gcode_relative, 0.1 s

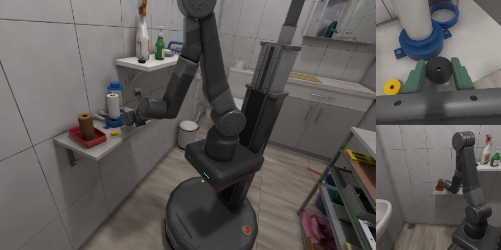R 389 -275 43, 15 -79 -59, -98 -19 0, 40. Base. Camera 593 442 443, -52 -70 -49, -83 55 11

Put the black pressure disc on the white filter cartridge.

G91 G1 X-0.4 Y0.5 Z23.8 A0.0 B0.0 C0.0 S35.1
